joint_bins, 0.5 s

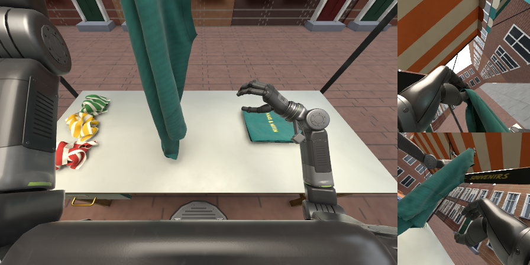R joints 12 28 6 112 110 -56 -56, 441 -163 1140, 42 78 -46, 22 40 89, 50, tips 15 14 124, 21 80 126, 4 80 125, -12 80 122, -27 81 109. L joints 106 13 -12 40 125 -93 -33, 433 102 1608, -22 -86 -47, 12 45 -88, 0, tips 15 -38 125, 22 -51 126, 3 -50 125, -12 -47 122, -28 -49 109. Torso joints 382. Base. Head 0 54. Camera 66 -1 1464, 59 0 -81, 0 -100 0

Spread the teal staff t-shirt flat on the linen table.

133 115 127 114 141 120 110 134 128 128 128 128 128 128 128 128 128 128 128 128 128 128 128 94 137 125 173 139 139 132 0 128 128 128 128 128 128 128 128 128 128 128 128 128 128 128 128 128 128 128 128 128
